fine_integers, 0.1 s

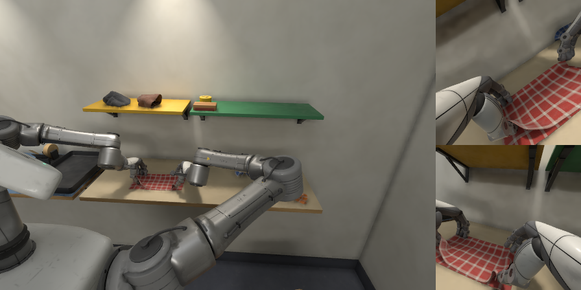R 666 -143 43, 28 50 -82, 94 2 34, 51, tips 13 17 135, 26 85 136, 6 82 136, -12 87 132. L 688 44 21, 18 -11 -98, -98 8 -19, 44, tips 14 -25 134, 27 -84 136, 7 -86 135, -11 -85 132. Base. Camera -193 -364 622, 91 4 -42, 5 -100 2
66550,-14259,4308,-19162,-21500,-8919,5055,1299,1686,13460,2612,8485,13640,634,8236,13551,-1167,8652,13191,68848,4352,2096,-20624,22676,-3129,4355,1444,-2530,13381,2663,-8436,13613,657,-8573,13515,-1141,-8544,13249,0,0,0

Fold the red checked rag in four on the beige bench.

66500,-14274,4404,-19179,-21444,-8702,5953,1251,1206,13393,2520,8861,13522,668,8851,13520,-1172,8925,13142,68552,4399,1906,-20790,22827,-2825,6756,1144,-430,13281,2477,-8909,13451,656,-8933,13503,-1141,-8928,13136,-18,0,-3
